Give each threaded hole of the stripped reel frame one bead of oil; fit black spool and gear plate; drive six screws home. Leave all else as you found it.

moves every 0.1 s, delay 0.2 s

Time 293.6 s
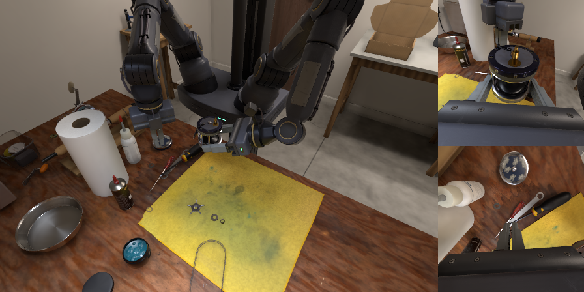C544 R456624383501600500594500533003e448548458 L491621381410534526528500596069e569541410

R517463520500530492500
R519470518500527487500
R522478515500524481500
R522484510499521478500
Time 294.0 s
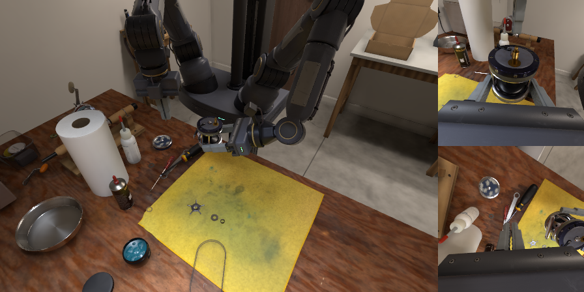C544 R463607391509600499599491489003e451538468 L491621381410534526528500596069e569541410

R521488508498519476500
R521491507500518476500
R520492507502518476500
R519493505502519476500
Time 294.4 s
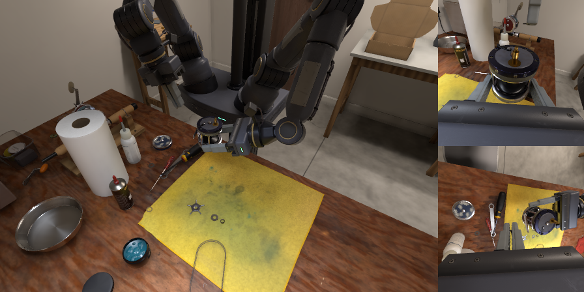C544 R473601395539592490583461460003e445534477 L491621381410534526528500596069e569541410

R516493504503520478500
R515494504504521479500
R514494504504522479500
R512495503504523480500
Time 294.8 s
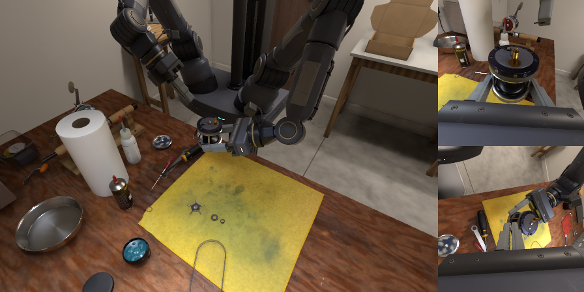C544 R480598397563575479550440438003e439533484 L491621381410534526528500596069e569541410

R510495503505524481500
R509495502506523482500
R509496502506523483500
R509497502506523482500
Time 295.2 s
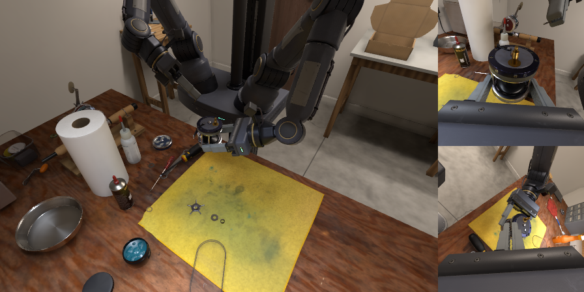C544 R486596397572557459507436423003e436531492 L491621381410534526528500596069e569541410

R508496502506521481500
R507496502506518479500
R508496502506516477500
R508496502505514476500e493504497
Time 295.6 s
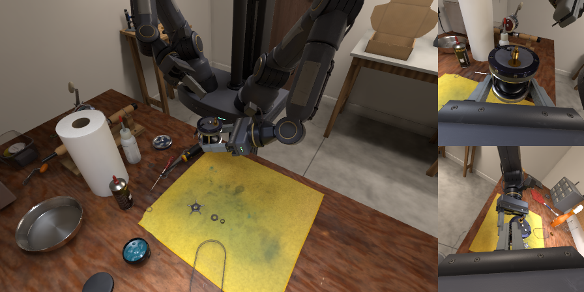C544 R489595397569542441465448422003e435530498 L491621381410534526528500596069e569541410

R508496501504513477500e496503494
R508497500504513478500e499502492
R508498499505514478500
R508499498504513480500
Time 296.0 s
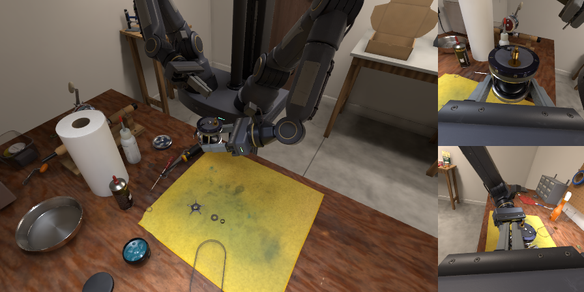C544 R493594398567524429435471429003e432531497 L491621381410534526528500596069e569541410

R508501496503511482500
R510506489503508487500
R512510483502505493500
R509507488
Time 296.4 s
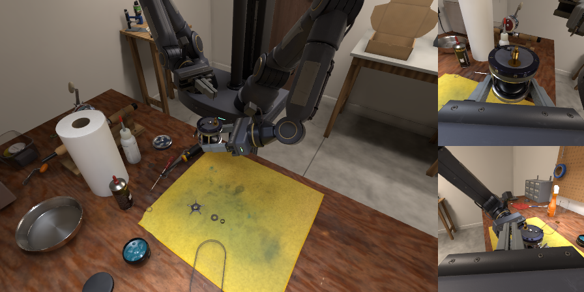C544 R497595396558511420419496441003e434532492 L491621381410534526528500596069e569541410

hold
hold
hold
hold
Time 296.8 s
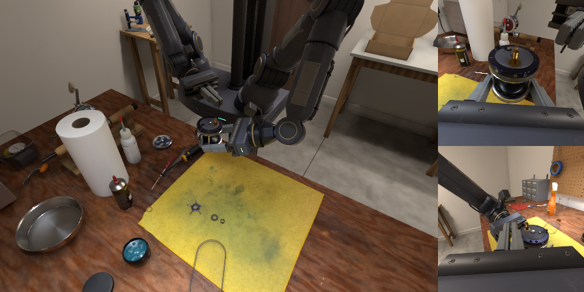C544 R500597391556509418418500443003e436534483 L491621381410534526528500596069e569541410

hold
R491498491500500499500
R483498480501500498500
R479499477502500498500
R479500478
